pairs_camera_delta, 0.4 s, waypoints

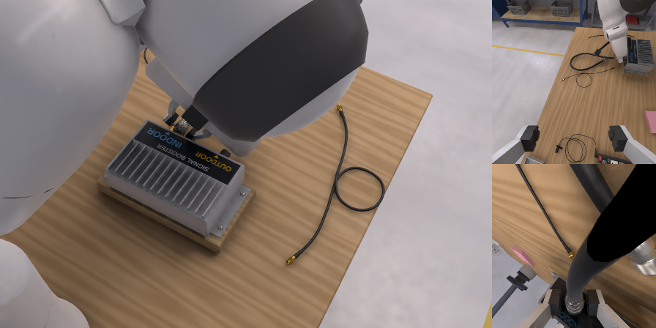R -98 -58 888, -65 56 52, 73 65 21, 28. L -337 -424 841, 72 48 50, -25 85 -47, 80. Camera 1553, 2 -56 -83

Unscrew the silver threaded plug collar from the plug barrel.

R: position x=-2 y=-1 z=+0 rotation rx=-20.5 ry=+30.1 rz=-21.4 | L: position x=+1 y=+0 z=+0
